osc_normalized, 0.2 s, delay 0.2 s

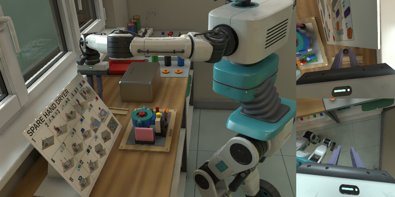R 330 -341 211, 0 0 -100, 26 -96 0, 40. L 494 451 117, -8 11 -99, 84 54 -1, 23. Base. Camera -516 1074 764, 64 -59 -50, -71 -70 -8

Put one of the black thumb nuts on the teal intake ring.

[0.000, 0.000, 0.000, 0.000, 0.000, 0.000, 0.37, -0.062, -0.003, 0.234, -0.002, -0.005, 0.018, 0.77, 0.000, 0.000, 0.000]
